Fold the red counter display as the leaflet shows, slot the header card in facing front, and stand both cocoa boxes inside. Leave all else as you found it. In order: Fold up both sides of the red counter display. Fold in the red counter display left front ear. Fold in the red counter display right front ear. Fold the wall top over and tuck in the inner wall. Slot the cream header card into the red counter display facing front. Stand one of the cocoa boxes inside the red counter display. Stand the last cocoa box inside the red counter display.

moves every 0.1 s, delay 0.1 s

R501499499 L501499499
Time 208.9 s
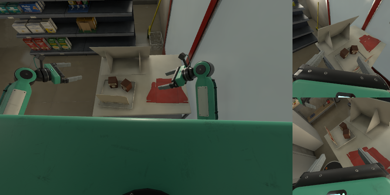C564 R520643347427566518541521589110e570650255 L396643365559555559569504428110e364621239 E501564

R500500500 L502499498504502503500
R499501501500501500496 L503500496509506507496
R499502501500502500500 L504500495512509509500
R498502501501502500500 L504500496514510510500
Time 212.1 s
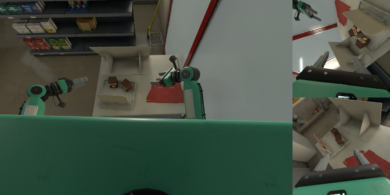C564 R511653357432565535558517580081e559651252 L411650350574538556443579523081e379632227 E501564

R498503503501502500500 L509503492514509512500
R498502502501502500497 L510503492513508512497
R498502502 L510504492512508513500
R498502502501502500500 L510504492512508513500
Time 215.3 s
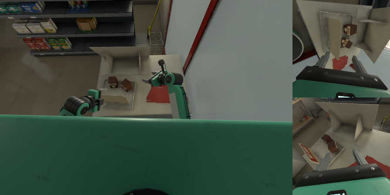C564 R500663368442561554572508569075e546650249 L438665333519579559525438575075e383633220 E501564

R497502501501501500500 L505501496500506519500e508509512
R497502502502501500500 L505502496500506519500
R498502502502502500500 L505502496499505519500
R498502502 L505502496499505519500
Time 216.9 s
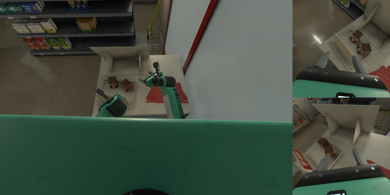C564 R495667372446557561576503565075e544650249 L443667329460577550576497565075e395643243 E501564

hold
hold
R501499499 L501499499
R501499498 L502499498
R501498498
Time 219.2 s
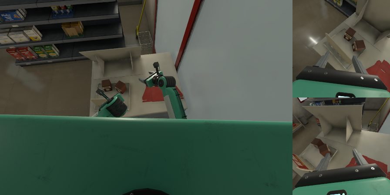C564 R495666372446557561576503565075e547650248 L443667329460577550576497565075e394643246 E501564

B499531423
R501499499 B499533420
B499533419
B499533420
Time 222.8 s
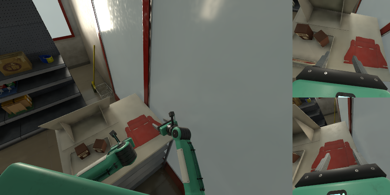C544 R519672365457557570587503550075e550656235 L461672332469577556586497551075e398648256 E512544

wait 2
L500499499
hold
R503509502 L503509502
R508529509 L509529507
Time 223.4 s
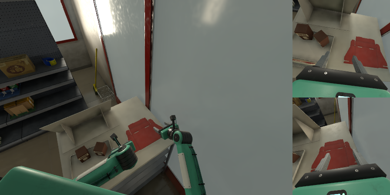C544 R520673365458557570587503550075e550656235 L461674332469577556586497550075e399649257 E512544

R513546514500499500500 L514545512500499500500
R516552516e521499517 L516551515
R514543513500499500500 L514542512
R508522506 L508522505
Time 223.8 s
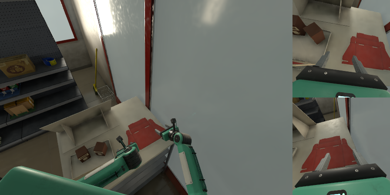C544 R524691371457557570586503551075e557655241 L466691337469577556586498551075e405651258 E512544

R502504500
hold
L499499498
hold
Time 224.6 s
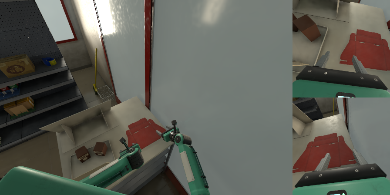C544 R525694372457557569586503551075e557655241 L467694338469577556586498551075e405651258 E512544

hold
hold
L508507511
L516515524500499501500
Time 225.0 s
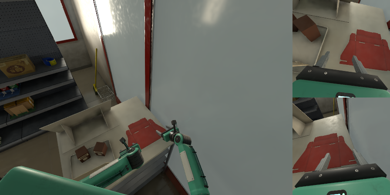C544 R525694372457557570586503551075e557655242 L468695340469577556586498551075e407651260 E512544

L520519531
L520518531499500501500
L519518531499500501500
L518518528500500501500
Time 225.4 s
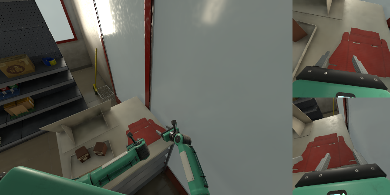C544 R525694372457557569586503551075e557655241 L477705355467577555585500552075e419653269 E512544

L512520517
L505521505
L500517499
L499511498
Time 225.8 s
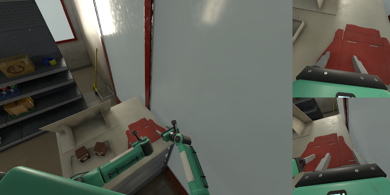C544 R525694372457557570586503551075e557655241 L479712358467576555585500552075e424653273 E512544

L494505495
L487505491
L482505488
L481503487499500500503
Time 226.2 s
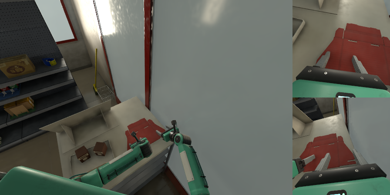C544 R525694372457557570586503551075e556655242 L476712356467576556586500552075e420653271 E512544

L486493491
L492480492
L494470484500499499500
L492469470e482499479
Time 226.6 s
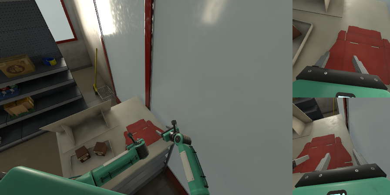C544 R525694372457557569586503551075e557655241 L472704350467577555585499552077e415653267 E512544

L489470462501500499500e478498473
L489472463501500499500
L492483476
L497493491
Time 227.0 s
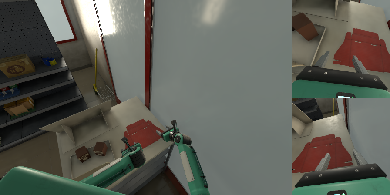C544 R525694372457557570586503551075e557655242 L468695338468577556586498552077e407652259 E512544

hold
hold
hold
Re510500501
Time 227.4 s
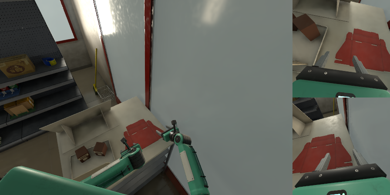C544 R525694372457557569586503551075e557655241 L468695338468577556586498552077e407652258 E512544

Re519500503
R501501499e522499504 L500500499
R501518502e509498507 L501509503
R501539506500501500500e500497513 L502520508500501499500
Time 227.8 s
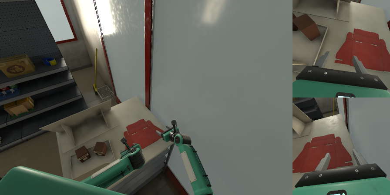C544 R525699373457557570586503551075e563655243 L468698339468577556586498552077e407652259 E512544

R498543507e498497516 L503527510
R497532506e500496515 L503528510500501500500
R497518502e499497510 L502526508
R498510499e499498505 L500522506
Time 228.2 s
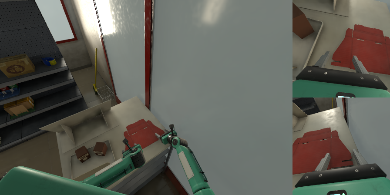C544 R524711375457558570586503550075e563654248 L469708343469577556586498551077e410652260 E512544

R495504496e497500501 L499516504
R492503494500500499500e495501498 L501510502
R492502494502500495500 L505505502
R495500495505500490500 L508504504
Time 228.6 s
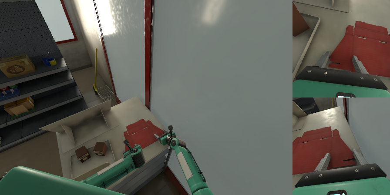C544 R522711375459557571587500550077e561654248 L469712345469576557586497551075e412653262 E512544

R495498495507499486500 L508503504497501504500
R494497495508499485500 L507501503494501509500
R493497495508499485500 L507499503491501513500
R492498494507499485500 L507498503490501515500
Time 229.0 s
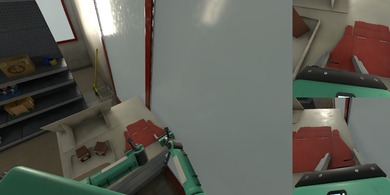C544 R522709375472554579584474547077e554655244 L470711346458575550585514551077e417654267 E512544

R492498494507499485500e477500487 L508498504490501515500
R491498494507499485500e482500488 L508498504490501515500
R494501495503499492500e495500494 L509498505490501514500
R499504498498499502500e510501502 L509498504491500514500
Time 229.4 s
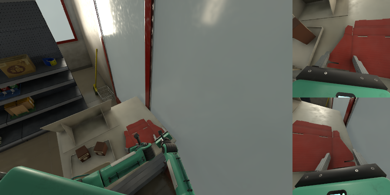C544 R520707374481551584579457544073e547655240 L472709347444571542581535548074e427654274 E512544

R504506501494499508503 L505500502495500507500
R506505502493499510500 L500503499500501498500
R509506503492500511500 L493505495503501492500
R509507503491500514500 L491505493504500491500
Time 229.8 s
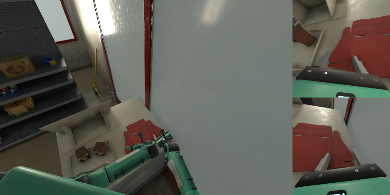C544 R522709375471555578584476548076e555655243 L472708347445572543581534548078e427653273 E512544

R507508502490500516500 L490507492506500489500
R505508501490500516500 L489509492507500486500
R500507498492500512500 L490510493508500484500
R496506495495500506500 L493509496508499484500
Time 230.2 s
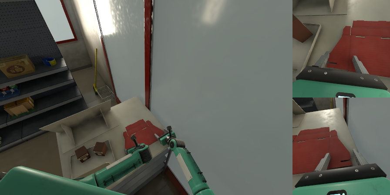C544 R523711375460556572587498550076e565653248 L470711345460576551586512550078e416653265 E512544

R495505495 L498508498506499489500
L502506501503500495500
L503505502500500499500
hold
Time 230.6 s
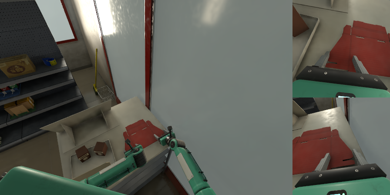C544 R522712375459557571587501550076e566654250 L470712346467576556586500550077e413653264 E512544

hold
hold
L496505497500500498500
L493505494501500497500
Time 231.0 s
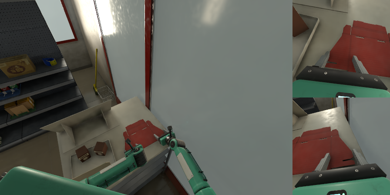C544 R522712375458556571587501550077e566653250 L470712346468576556586498550076e413653263 E512544

L496506496
L502506499499500500500
L503505500495500505500
L503501500492500510500
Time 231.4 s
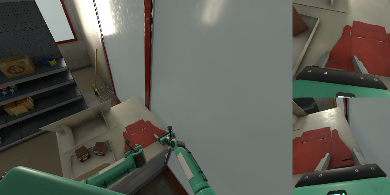C544 R522711375458557571587501550076e566653250 L470712346466576556586502551076e414653264 E512544

L503499500490500515500
L503498501489500518500
L504497501488500518500
L504497502488500518500
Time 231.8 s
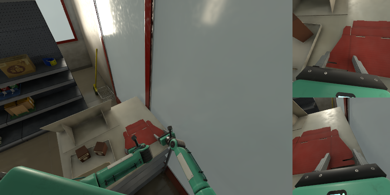C544 R522712375459557571587501550076e566653250 L471709346449573545583527549075e423654271 E512544

L505498503488500518500
L505498502490500516500
L500502499496500505500
L493505495502500494500
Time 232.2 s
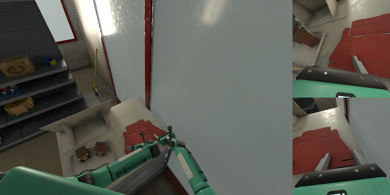C544 R521711375458556571587501550077e565653249 L473707347436567538576546546076e431653277 E512544

L488507492505500488500
L488508492506500487500
L489509493507500486500
L488510492508500485500
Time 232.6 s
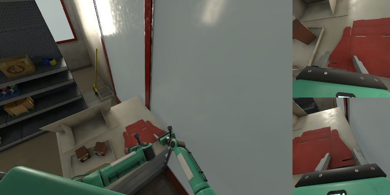C544 R522711374458556571587501550076e565653249 L470710345453574547584522549078e420653269 E512544

L490511493509500484500
L493510495508500485500
L498508498505500490497
L502506501501499496500
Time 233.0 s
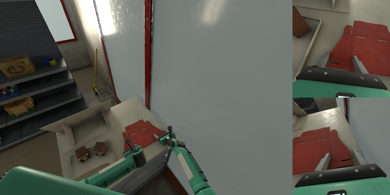C544 R522711375458557571587501550076e566654249 L469712344467576556586500550075e411653263 E512544

L503504501
L502504501499500500500
hold
hold
hold
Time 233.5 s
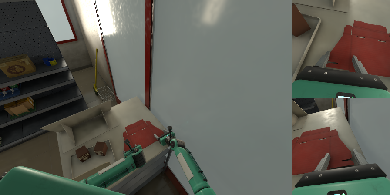C544 R522711375458557571587501550076e566653250 L469712345467576556586500551075e412653263 E512544

hold
Le498498508
L502504500e489493524
Le483487538
Le483484544
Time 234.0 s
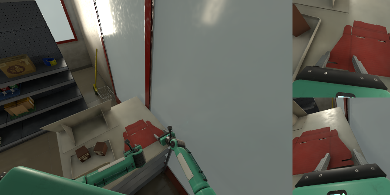C544 R522711375458557571587501550076e566653250 L469712345467576556586500551075e408650271 E512544

Le486482544
Le489481543
Le493480542
Le496479542
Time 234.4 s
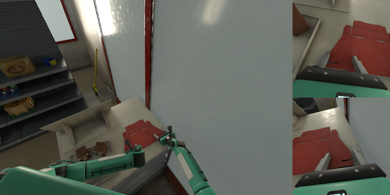C544 R522711375458557571587501550076e566653249 L469712345467576556586500551075e403642289 E512544

L500504500e499478541
Le502477540
Le506476539
Le509475538
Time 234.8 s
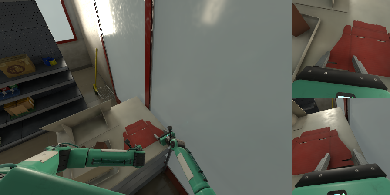C544 R522711375458557571587501550076e566654249 L470712345467576556586500551075e403633305 E512544

L499504499e511475536
Le514475535
Le517475534
Le521474532
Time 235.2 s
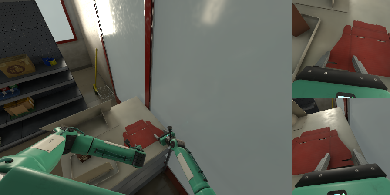C544 R522711375458556571587501550076e566653249 L469712345468576556586500551075e408622319 E512544

Le524474530
Le527473529
L497505498e523477523
R500505498499500500500 L493505496500500499500e510488511
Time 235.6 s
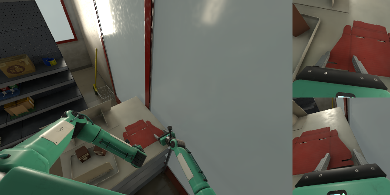C544 R522711375458556571587501550076e566654249 L469712345468576556586499551075e418611331 E512544

R497506496498499501500 L493506495501500498500e499497502
R492506492 L498507499
R488505491500500496500 L503507501498500501503
R491503493504500490500 L503504502494500507500
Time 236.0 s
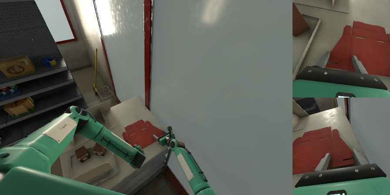C544 R520712374458556571587502550079e564654248 L469712345467576556586500551075e419610332 E512544

R492501494507499485500 L503501502491500512500
R491500494508499483500 L503500502489500515500
R490499493508499482500 L504499503489500517500
R489499493509499482500 L504498503488500518500
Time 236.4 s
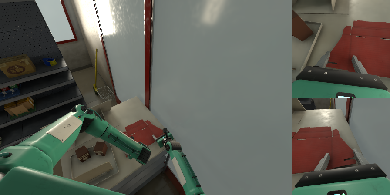C544 R519708373473554580584473547079e554655243 L470709346449573546583526550073e427610334 E512544

R488500492509499482500 L505498504488500518500
R489502493506498486500 L506498504489501517500
R491504494 L506499504491501514500
L502502501494500508500
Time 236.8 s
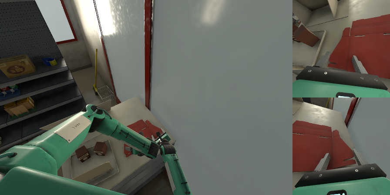C544 R517707372481550584579456544078e543655238 L473707347435566537575548545075e438610334 E512544

R495507495498499499500 L499504499496500503500
hold
hold
hold
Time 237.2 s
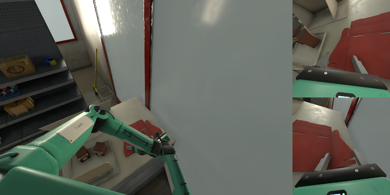C544 R517706372481550584579456544078e543655237 L473707347434566536574550545075e439610334 E512544

hold
hold
R501507499493498506500e521501509 L495502496501500496500
R505507501489498512500e537502516 L492499494505500490500
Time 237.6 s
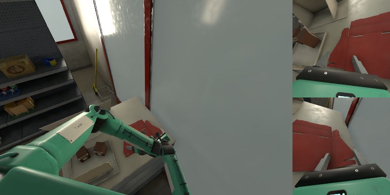C544 R517707372478551583580460545078e546655238 L473707347436567537575548545076e438610334 E512544

R510508503487498515500 L491496494506500487500
R511508504488499515500 L492494495507500488500
R509508502489500516500 L494496495507500488500
R505507500490500515500 L493501493507500489500
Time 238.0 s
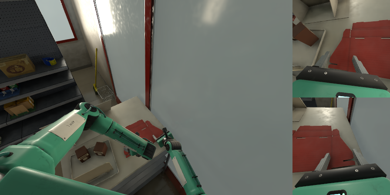C544 R520710373464558573585488551076e561654244 L470705344449573544582528549076e427607334 E512544

R503505499494500510500 L493503493506500489500
L492504494506500488500e482498498
L493505496508500486500
R500500499 L495505497509500486500
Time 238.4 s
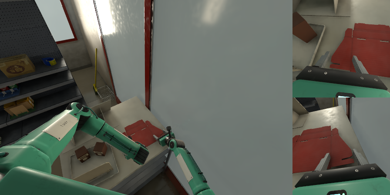C544 R521711373458558570586499552076e565654247 L467707343462576552586508551076e419606333 E512544

L498503497506500491500
hold
hold
hold
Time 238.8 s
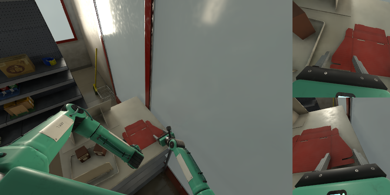C544 R521711373458558570586499552076e565654247 L466708342468576556586499551076e415607332 E512544

hold
hold
hold
L500499499
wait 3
Le492506494
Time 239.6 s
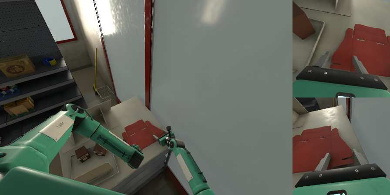C544 R521711373458558570586499552076e565654247 L466708342468576556586499551076e415607332 E512544

L501500498e481517483
L500500497500500499500e475525474
Le474527470
Le477528468
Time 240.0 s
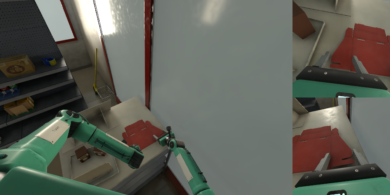C544 R521711373458558570586499552076e565654247 L466708342468577556586498551076e407616323 E512544

Le481528467
Le485527466
Le488526464
L501499499e491525463
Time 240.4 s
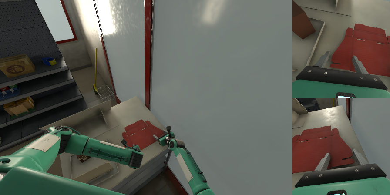C544 R521711373458558570586499552076e565654247 L466708342468577555586498551076e400627309 E512544

Le494525463
Le497525462
Le500524461
Le503523460
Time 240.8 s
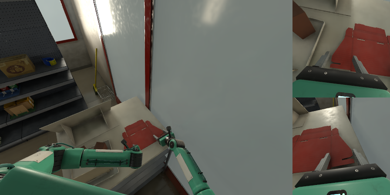C544 R521711373458558570586499552076e565654247 L466708342468577555586498551076e398637293 E512544

L501499500e506522459
Le509521458
Le513520457
Le516519456
